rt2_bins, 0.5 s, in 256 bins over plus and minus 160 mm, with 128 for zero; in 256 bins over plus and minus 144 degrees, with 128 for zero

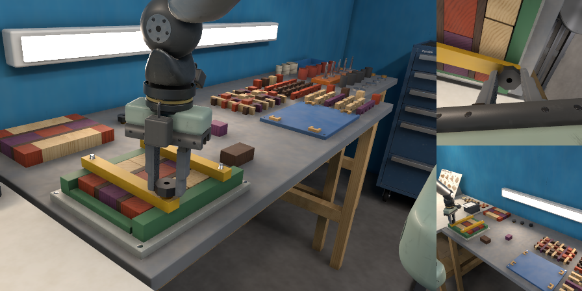R 440 329 83, 1 0 -100, -93 -37 -1, 32. Base. Camera 100 683 351, 54 -75 -38, -79 -60 7

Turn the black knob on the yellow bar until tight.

0 128 128 128 128 128 100 203 128 128 128
